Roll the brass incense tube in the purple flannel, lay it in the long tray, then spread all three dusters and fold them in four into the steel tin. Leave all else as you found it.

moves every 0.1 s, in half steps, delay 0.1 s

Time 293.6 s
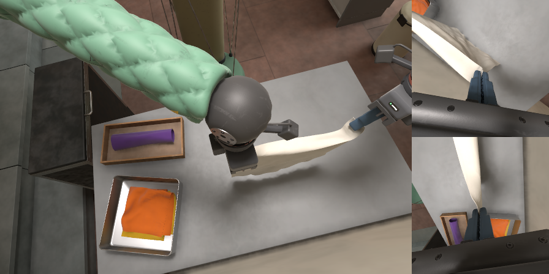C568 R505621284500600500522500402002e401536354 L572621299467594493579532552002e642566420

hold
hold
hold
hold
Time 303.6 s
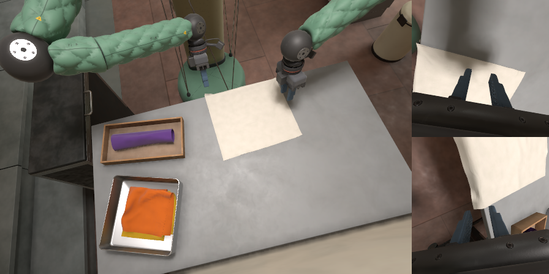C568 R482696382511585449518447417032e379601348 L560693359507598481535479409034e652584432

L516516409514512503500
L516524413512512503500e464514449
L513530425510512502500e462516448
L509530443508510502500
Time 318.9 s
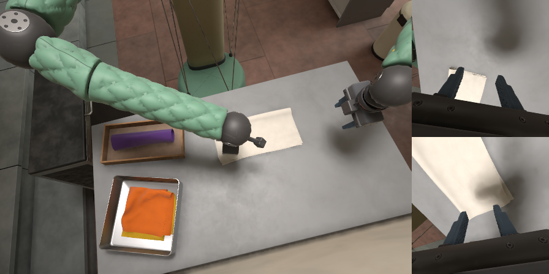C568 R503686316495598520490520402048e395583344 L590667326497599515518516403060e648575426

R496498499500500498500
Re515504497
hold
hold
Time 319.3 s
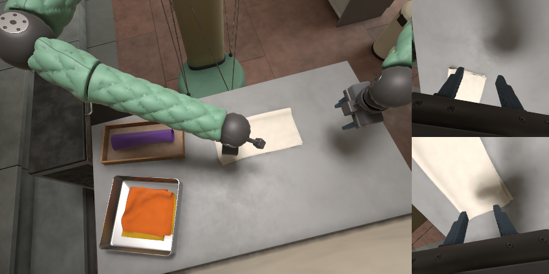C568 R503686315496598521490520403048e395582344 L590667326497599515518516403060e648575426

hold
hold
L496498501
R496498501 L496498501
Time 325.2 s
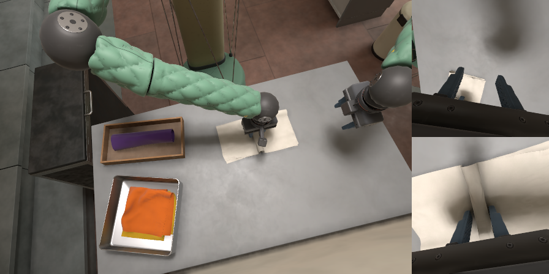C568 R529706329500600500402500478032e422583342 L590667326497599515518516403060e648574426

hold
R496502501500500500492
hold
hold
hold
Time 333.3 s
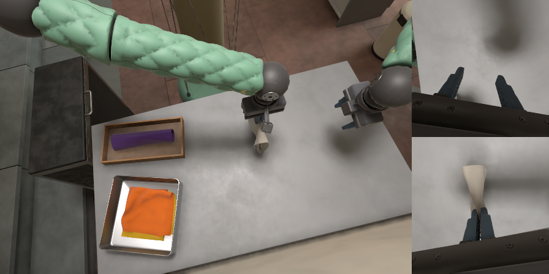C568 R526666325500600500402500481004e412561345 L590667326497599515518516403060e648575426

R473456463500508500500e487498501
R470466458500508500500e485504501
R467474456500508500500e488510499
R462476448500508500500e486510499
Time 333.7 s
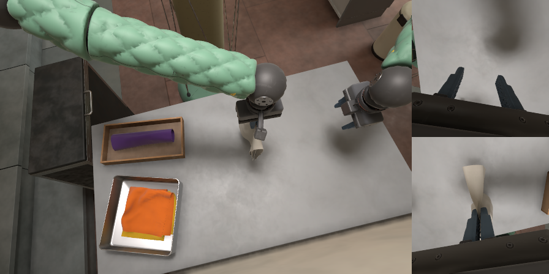C568 R521658317500600500401500486004e407557346 L590667326497599515518516403060e648575426

R457480445500508500500e486516497
R456484443500508500500e488516497
R457488443500510500500
R457490443498508500500
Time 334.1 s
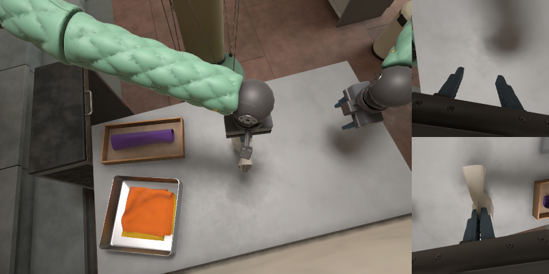C568 R513655305500600501400500492004e401557347 L590667326497599515518516403060e648575426

R457494445498508500500
R459496446500508500500
R461498446500506500500e506524493
R459496444500506500500e508520494
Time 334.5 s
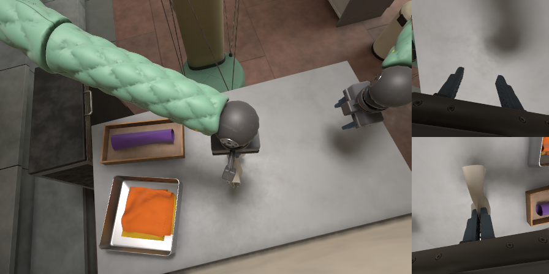C568 R505654292500600501400500498004e396559347 L590667326497599515518516403060e648575426

R461496446498506500500e508522494
R459498446498508500500e510526492
R459498446500508502500
R459498446500508500500
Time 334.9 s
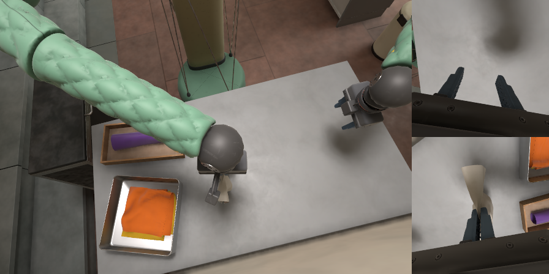C568 R497654280500600500400500503004e394560347 L590667326497599515518516403060e648575426

R464500451500506500500
R467500458498504500500
R476496470498504500500
R482496480
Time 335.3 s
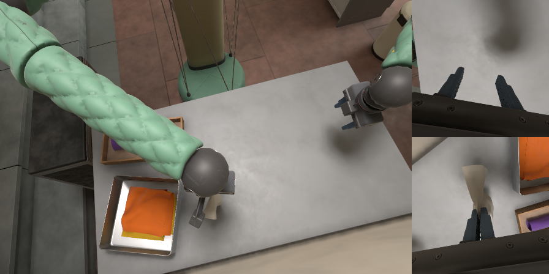C568 R490655270500600500400500507004e393564347 L590667326497599515518516403060e648575426

R490496490
hold
hold
hold
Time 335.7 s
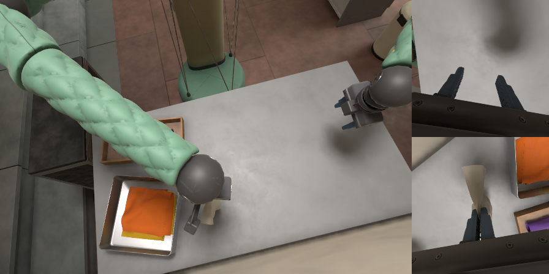C568 R488655268500600500400500508004e393564347 L590667326497599515518516403060e648575426

hold
hold
R497496503
hold
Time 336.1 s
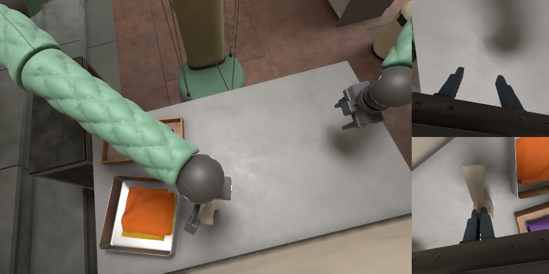C568 R488655268500600500400500508004e393564346 L590667326497599515518516403060e648575426

hold
hold
hold
R498496502
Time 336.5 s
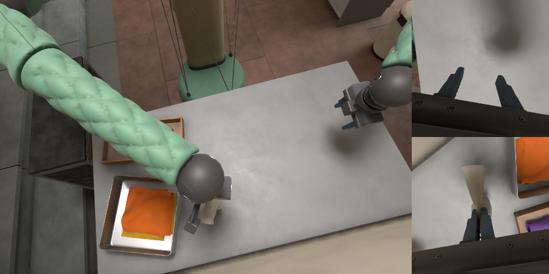C568 R488654268500600500400500508004e393564347 L590667326497599515518516403060e648575426

hold
hold
hold
hold
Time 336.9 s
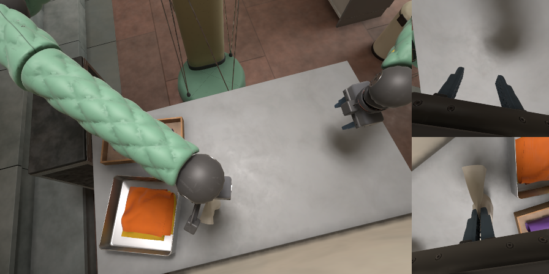C568 R488654268500600500400500508004e393564347 L590667326497599515518516403060e648575426

hold
hold
hold
hold
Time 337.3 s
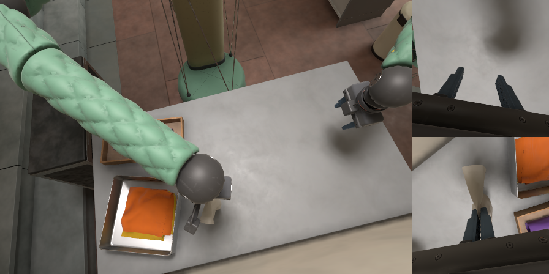C568 R488654268500600500400500508004e393564347 L590667326497599515518516403060e648575426

R487498495e520512494
R474502486
R460504477
R449510472
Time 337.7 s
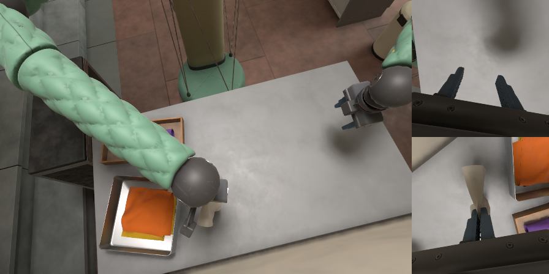C568 R485655266500600500400500508004e392564347 L590667326497599515518516403060e648575426

R445512473
R446512477e501524496
R444512483
R447512488
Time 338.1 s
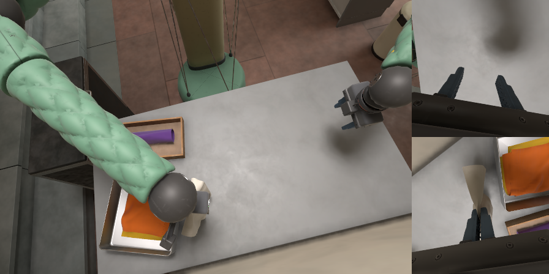C568 R474658260500600500400500508004e388567347 L590667326497599515518516403060e648575426

R444518492
R442518493
R444520495e492524498
R443522497
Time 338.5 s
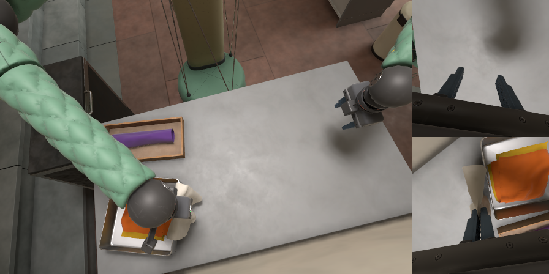C568 R463662258500600500400500508004e381569349 L590667326497599515518516403060e648575426

R445520500
R444522502
R446524504500500498500
R447526507499500496500e483528502
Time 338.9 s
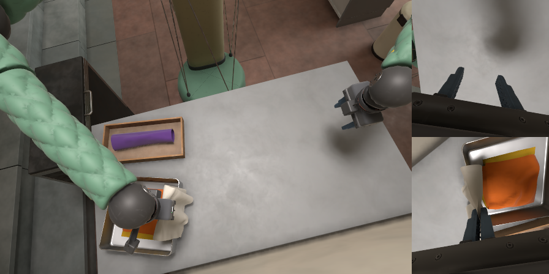C568 R452667257500600500400500507004e374572351 L590667326497599515518516403060e648575426

R445526506499500496500
R447524507499500496500
R449526507499502494500
R449528507500500492500
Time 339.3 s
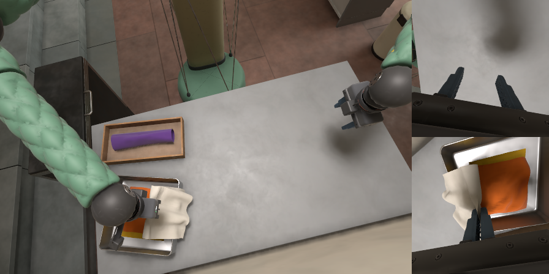C568 R441674258504600500400504508004e365575354 L590667326497599515518516403060e648575426

R451530507500500492500e483536504
R452530505500500492500e485534505
R456528504500500492500e489532504
R454532506498500491500
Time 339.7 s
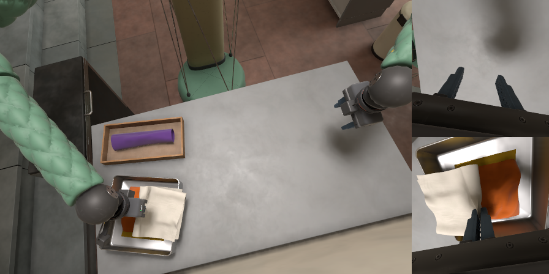C568 R431680259510600500401510508004e357579357 L590667326497599515518516403060e648575426

R456536506498500491500
R458534505498500491500
R460536505500500492500
R460538505500500492500
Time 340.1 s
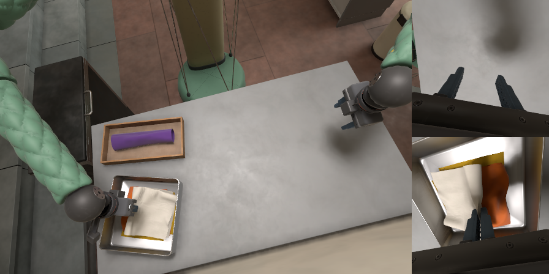C568 R422688260516599499402516507004e350585361 L590667326497599515518516403060e648575426

R466536507499500494500
R474532506499500496500e507532495
R483524504e514522493
R489516504
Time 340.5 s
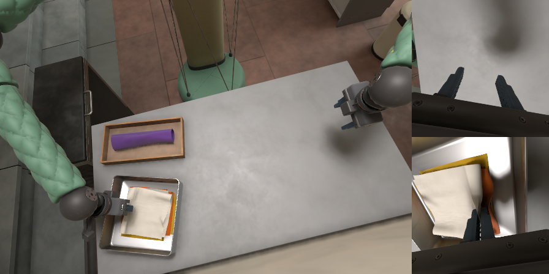C568 R415697261521598499402521507004e345591363 L590667326497599515518516403060e648575426

R495506503
hold
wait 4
R503494503
hold
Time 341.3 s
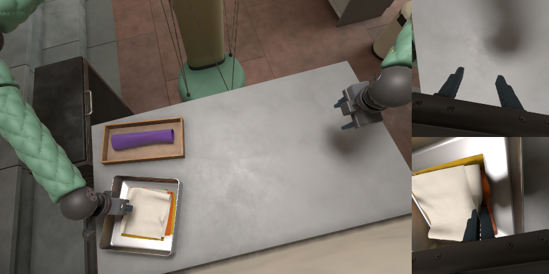C568 R414699261520598498402521507004e345592363 L590667326497599515518516403060e648575426

hold
hold
R500496502500500500510
R500494502500500500522
R497492503
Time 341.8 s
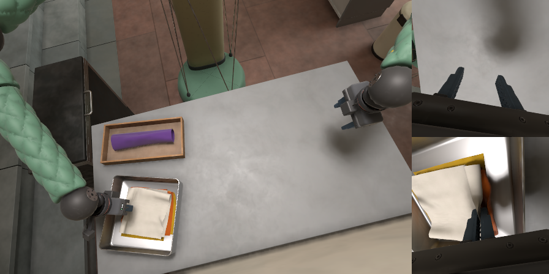C568 R414698261520598499402521507004e345592363 L590667326497599515518516403060e648575426

R493490503
R487490503499502504500
R483488504500500508500
R481482504501500513500
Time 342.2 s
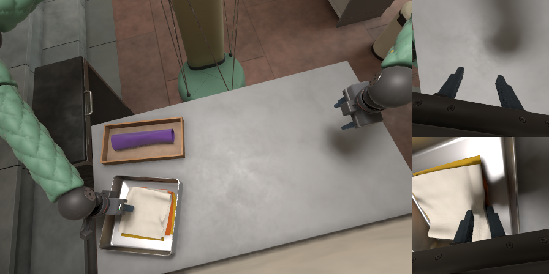C568 R412697261519598498402519508026e344591364 L590667326497599515518516403060e648575426

R483474504502500517500
R489462504502500517500
R500446502500500516500e533472479
R518434502501500515500e540466476
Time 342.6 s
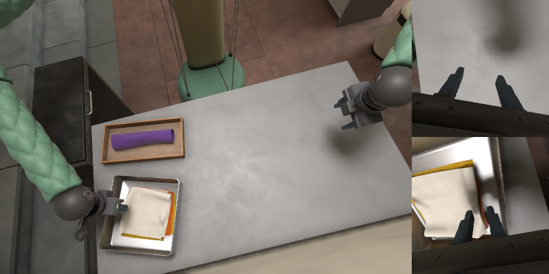C568 R409691261508600500401508508026e345587363 L590667326497599515518516403060e648575426

R537424500501500515500e547464476
R553428500e554474469
R568436497501500504500e561480467
R570454497
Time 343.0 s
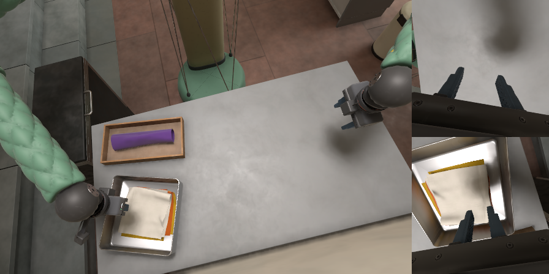C568 R417677260500600500400500508026e350577361 L590667326497599515518516403060e648575426

R566468497
R539484501
R516492502
hold
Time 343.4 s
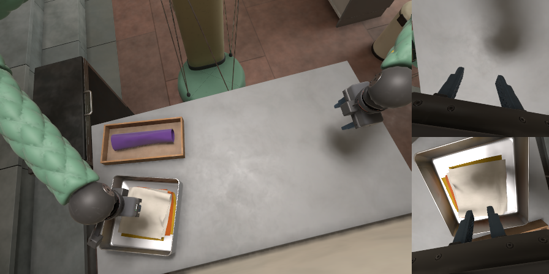C568 R428672260500600500400500508026e357574357 L590667325497599515518516403060e648575426

hold
hold
hold
R500498502
hold
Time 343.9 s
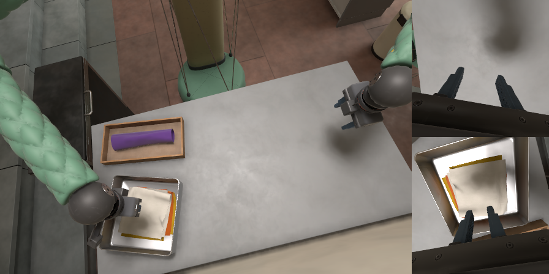C568 R428672260500600500400500508026e357574357 L590667326497599515518516403060e648575426

R497498503
hold
hold
hold
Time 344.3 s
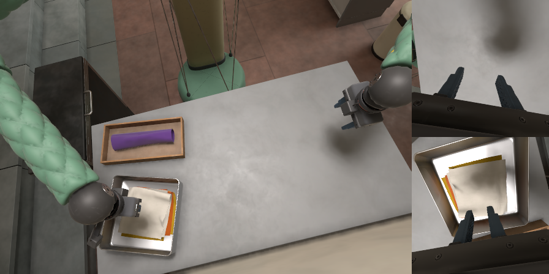C568 R428673260500600500400500508026e357574357 L590667326497599515518516403060e648575426

R507482514500498500511 L500492510498502500504
R516466530500496500530 L502486519496502499512
R522452546500496500500e502480502 L502478529494502499500
R528446558500494500536e499472506 L500474535494502499512
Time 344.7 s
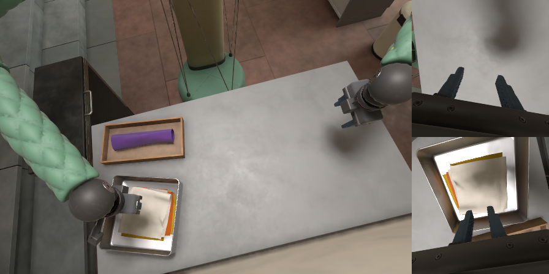C568 R429670262500600500400500506036e355573359 L590666327498599514517514403068e649574428

R532446565500494500500 L500472537492502498500
R534456565500494500508 L498472534492504498507
R536466568500492500500 L496474534494504501500
R536468566500492500507 L492478533494502501505e507494514
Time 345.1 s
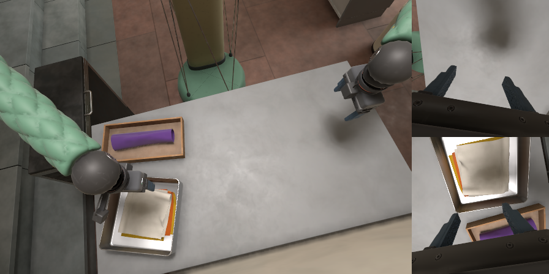C568 R436660275500600500400500502080e351566362 L590661334499600509516509402087e653572435

R536472568502492500500 L492478535494502499500
R539470570502492500507e509486498 L492474537496502499506
R539474572500492500500e511484498 L491476539498502500500
R542474575500492500508e511488496 L490476537496502499506
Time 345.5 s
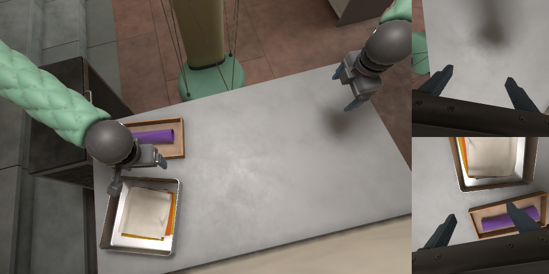C568 R444654289500600500400500496094e348561365 L588656341499600505514505401098e657570442

R544478576502492498500e513488495 L490476537496502499500
R542482575502492498505 L490476537496502499504
R539486570500494500500 L488480534496502499500
R535490561500494500503 L488482528
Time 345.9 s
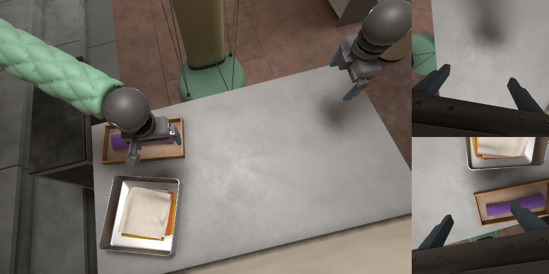C568 R453650304500600500400500490107e348557366 L586652349500600502512502401108e659569448

R528494549 L491486523498502500500
R517498533500496500500 L493490515
R508498518 L494492509
hold
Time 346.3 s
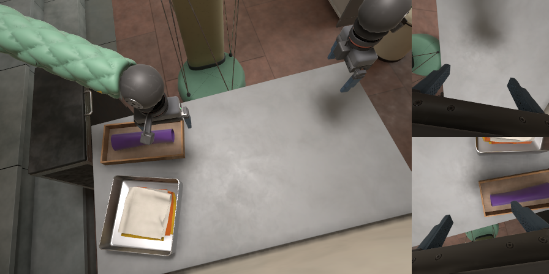C568 R460649315500600500401500487110e349556366 L585649353500600500511500401108e661568452

hold
hold
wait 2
R495498503 L499498504
L501498504
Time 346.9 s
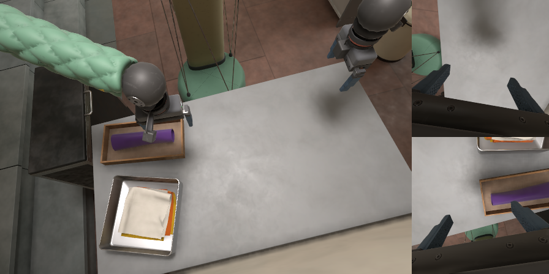C568 R460649315500600500401500486110e349556365 L584649354500600500511500401108e661568452

L499496504
hold
hold
hold
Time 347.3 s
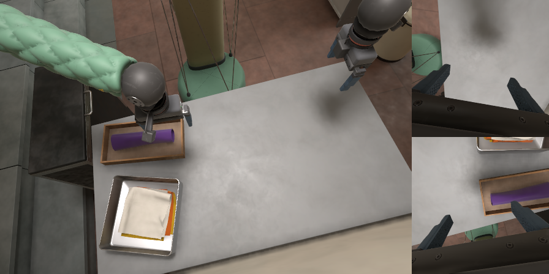C568 R460649315500600500401500486110e349556366 L585649354500600500511500401108e661568452

hold
hold
hold
hold
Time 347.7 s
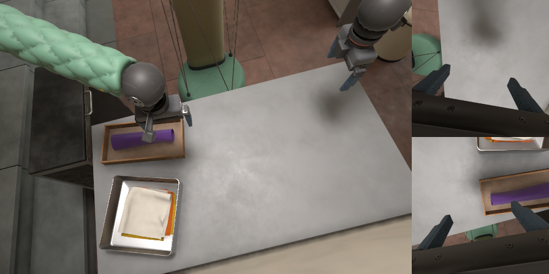C568 R460649315500600500401500487110e349556366 L585649354500600500511500401108e661568452

hold
hold
hold
hold
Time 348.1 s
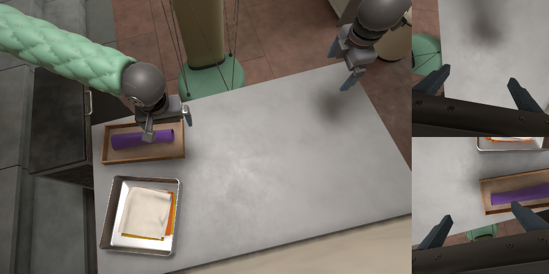C568 R460649315500600500401500487110e349556366 L585649354500600500511500401108e661568452

done
